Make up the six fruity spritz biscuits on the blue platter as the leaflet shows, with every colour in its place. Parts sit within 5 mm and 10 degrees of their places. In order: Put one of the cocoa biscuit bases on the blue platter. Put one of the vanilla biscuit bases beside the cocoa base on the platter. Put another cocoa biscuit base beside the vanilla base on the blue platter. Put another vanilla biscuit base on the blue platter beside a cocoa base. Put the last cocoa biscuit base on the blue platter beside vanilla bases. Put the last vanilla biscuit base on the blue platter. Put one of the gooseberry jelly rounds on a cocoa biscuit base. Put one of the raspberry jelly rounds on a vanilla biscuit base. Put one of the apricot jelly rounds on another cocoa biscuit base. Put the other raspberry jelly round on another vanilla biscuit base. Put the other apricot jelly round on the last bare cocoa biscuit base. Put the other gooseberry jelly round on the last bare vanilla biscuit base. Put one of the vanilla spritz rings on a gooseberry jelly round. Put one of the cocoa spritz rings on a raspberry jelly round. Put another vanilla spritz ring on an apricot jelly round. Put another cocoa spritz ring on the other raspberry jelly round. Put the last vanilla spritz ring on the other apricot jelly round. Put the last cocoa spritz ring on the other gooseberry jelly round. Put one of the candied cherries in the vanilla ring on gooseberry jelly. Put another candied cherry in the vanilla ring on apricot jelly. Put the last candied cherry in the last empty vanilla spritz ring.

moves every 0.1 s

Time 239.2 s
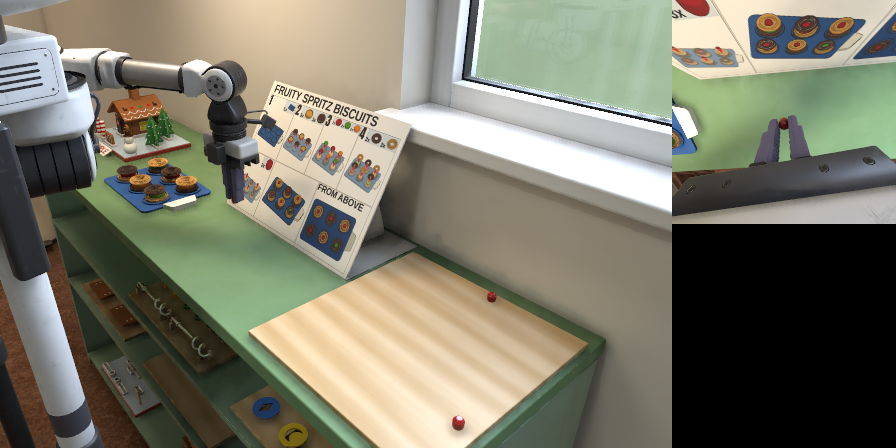C528 R446621505500600500575500434014e359561520

R467501544500492500500
R467500544500492500500
R467500543501492501500
R467501543501492501500
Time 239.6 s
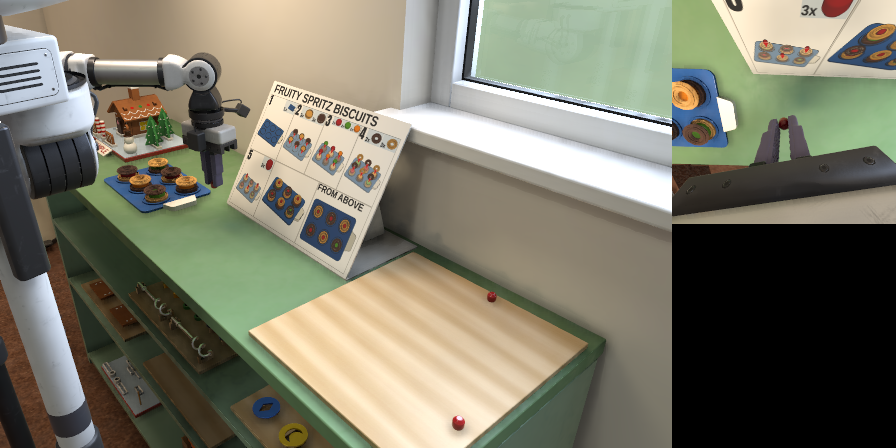C528 R432621524500600500582500443014e344563512

R466501544500492501500
R466500544500492500500
R467500544501492500500e486507489
R468500544501492500500e490506492
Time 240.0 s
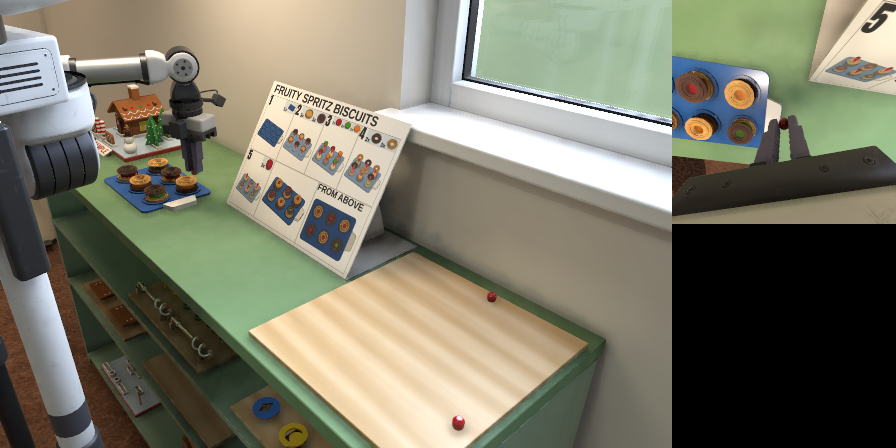C528 R417621543500600500588500453014e336565506

R468500543500492500500
R467499543500492501500
R467499544501491501500
R467499544501491501500
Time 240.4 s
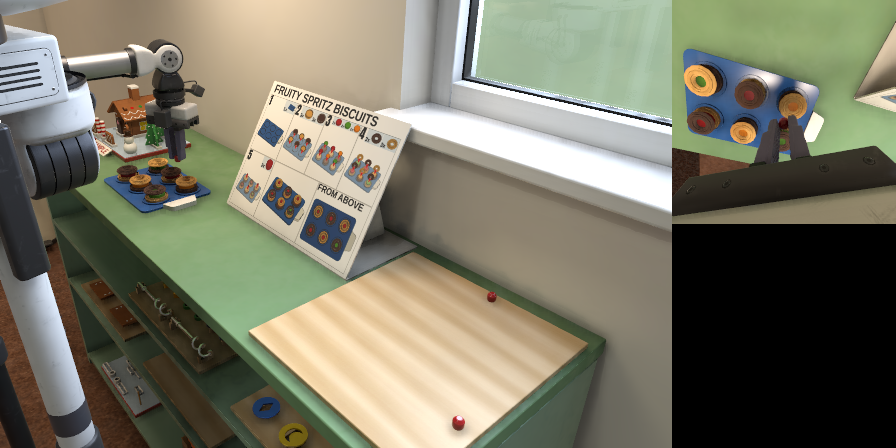C528 R403621562500600500594500465014e335565504

R467500544501492500500
R467500543501492500500
R468502542501492500500
R471505540500493501500
